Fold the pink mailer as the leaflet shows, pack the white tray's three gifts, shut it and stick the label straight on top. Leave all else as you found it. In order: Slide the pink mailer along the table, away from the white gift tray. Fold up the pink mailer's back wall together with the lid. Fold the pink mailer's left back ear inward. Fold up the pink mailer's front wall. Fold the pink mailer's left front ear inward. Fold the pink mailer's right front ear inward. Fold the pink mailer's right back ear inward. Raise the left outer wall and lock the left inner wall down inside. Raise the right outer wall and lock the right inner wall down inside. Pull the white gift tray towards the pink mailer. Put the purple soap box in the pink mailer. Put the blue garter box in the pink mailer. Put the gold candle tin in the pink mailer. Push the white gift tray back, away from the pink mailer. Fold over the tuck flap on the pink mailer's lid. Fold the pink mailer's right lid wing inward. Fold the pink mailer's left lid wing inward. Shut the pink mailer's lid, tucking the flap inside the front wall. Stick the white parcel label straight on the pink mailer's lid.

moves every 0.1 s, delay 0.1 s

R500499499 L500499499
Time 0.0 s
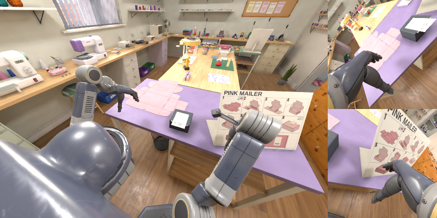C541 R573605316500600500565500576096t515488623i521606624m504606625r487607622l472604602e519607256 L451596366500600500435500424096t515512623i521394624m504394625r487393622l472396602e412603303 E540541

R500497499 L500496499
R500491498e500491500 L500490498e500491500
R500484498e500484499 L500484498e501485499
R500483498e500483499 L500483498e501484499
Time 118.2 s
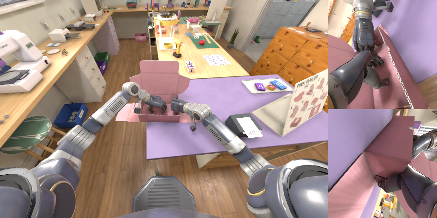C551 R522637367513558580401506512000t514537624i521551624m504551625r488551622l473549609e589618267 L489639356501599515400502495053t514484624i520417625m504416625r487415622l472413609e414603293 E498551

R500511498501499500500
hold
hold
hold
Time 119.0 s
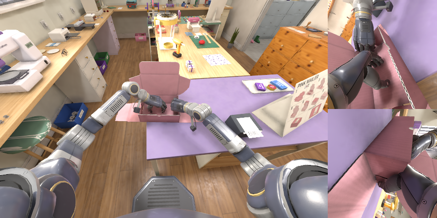C551 R522637366512560579401506511000t514537624i521551624m504550625r488550622l473549609e590618267 L488638355500599514400501495060t514490624i521415625m504415625r487414622l472412609e414603292 E498551

L499454497i500499500l500499500e494479512
L498455497t500499500i500501500m500501500r500501500l501500500e494478512
L493459498499500499500t500499500l500501500e494481508
L485464498499499497500t500498500m500501500r500503500l500503500e491487502
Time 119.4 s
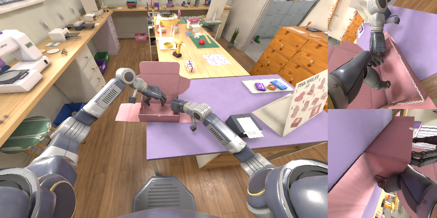C551 R522637366512560579401506511000t514537624i521551624m504550625r488550622l473549609e590618267 L487618354501599514400501495063t515492624i521414625m504414625r487413622l473412609e411595297 E498551

L469473498498498493500t500494500i500503500m500501500e483497490
L456482498496497490500t500496500i500504500m500503500r500503500l500503500
L457489498496496490500t500496500i500503500m500501500r500503500
L466493498497497492500t501491500i500505500m500504500
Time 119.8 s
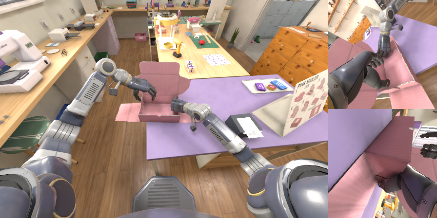C551 R522637366512560579401506511000t514537624i521551624m504550625r488550622l473549609e590618267 L472608354512599510401513491056t515488624i521418625m504416625r487417622l472416609e405593293 E498551

L471495499498498494500t500498500i500501500m500501500
L470496499498497494500i500501500m500503500r500502500l500502500
L461498498498496491500m500502500e487506482
L451501497498495489500i500501500m500503500
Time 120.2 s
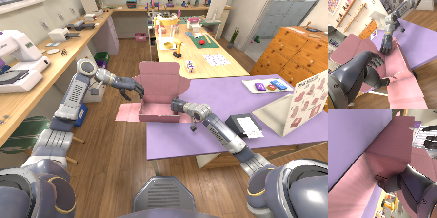C551 R522637366512560579401506511000t514537624i521551624m504550625r488550622l473549609e590618267 L458605353522597508404523486051t515485624i521420625m504419625r487419622l472417609e400597286 E498551

L450510496499494489500
L455517497500494490500m500501500r500501500
L459524497501494491500
L461528496502494492500e499513479
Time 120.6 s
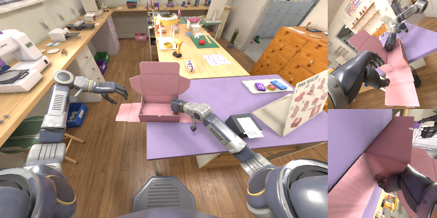C551 R522637366512560579401506511000t514537624i521551624m504550625r488550622l473549609e590618267 L437610352538592510411539478050t515486624i521421625m504421625r487420622l472418609e396602276 E498551

L461529496503493492500e499511481
L461529497503493492500t500499500l500501500
L462530497503493492500i500501500m500501500
L466531497503494492500
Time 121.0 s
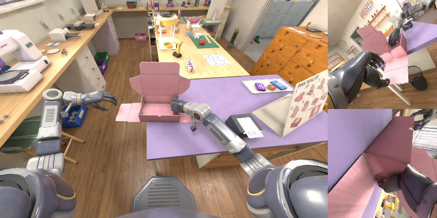C551 R522637366512560579401506511000t514537624i521551624m504550625r488550622l473549609e590618267 L418625351550585519421553470049t515485624i521421625m504421625r487420622l472419609e396609267 E498551

L477532498503494492500
L489533500504495491500
L498534502504496491500
L503535503504496491500
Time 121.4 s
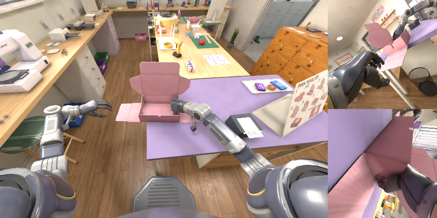C551 R522637366512560579401506511000t514537624i521551624m504550625r488550622l473549609e590618267 L411638351558577527431564468048t515485624i521422625m504422625r487420622l472419609e398611267 E498551

L506535503505496491500
L507533502505497491500
L512524501504498493500
L518514501503498496500
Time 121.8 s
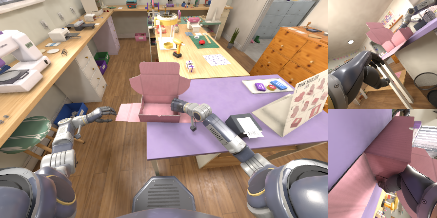C551 R522637366512560579401506511000t514537624i521551624m504550625r488550622l473549609e590618267 L414652353567565535442576469048t515485624i521422625m504422625r487420622l472419609e403612272 E498551

L524508500502499497500
L525502499501500498500e509513488
L517500499
hold
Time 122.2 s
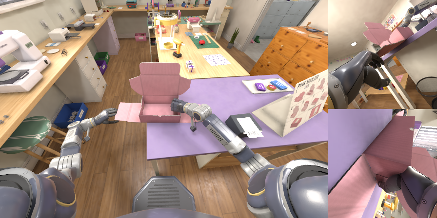C551 R522638366512560579401506511000t514537624i521551625m504550625r488550622l473549609e590618267 L423655353569562537446579470048t515485624i521422625m504422625r487420622l472419609e407616270 E498551

hold
Lm500499500
L501497500
L503485499501500500500
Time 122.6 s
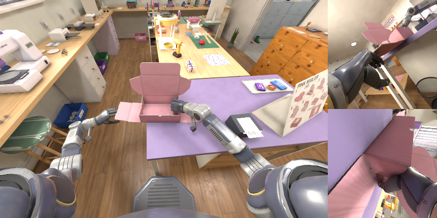C551 R522638366512560579401506511000t514537624i521551625m504550625r488550622l473549609e590618267 L424655353569562537446579470048t515485624i521422625m504422625r487420622l472419609e408617269 E498551

L506473498501501499500
L507468497
L507467497501501498500
L508467497501502498500
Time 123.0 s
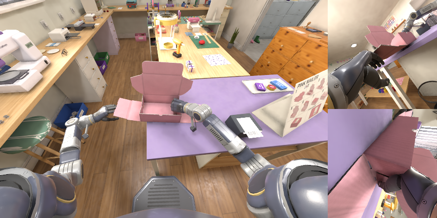C551 R522638366512560579401506511000t515537624i521552625m504550625r488549621l473549609e590618267 L426644352570561537447580472048t515485624i521422625m504422625r487420622l472419609e408619265 E498551

L509468498
L513470499501503499500
L518472500501504498500e499500500
L521474502501505498500
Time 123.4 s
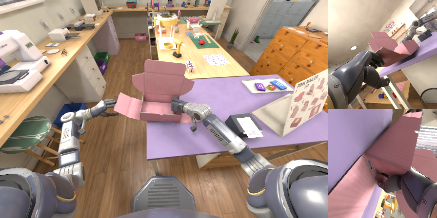C551 R522638366512560579401506511000t515537624i521552625m504549625r488549621l473549609e590618267 L431630352573559535447581475048t515485624i521422625m504422625r487420622l472419609e410621262 E498551

L522476503502506499500
L524479505504510500500
L526483507506512500500
L528488509506512500500
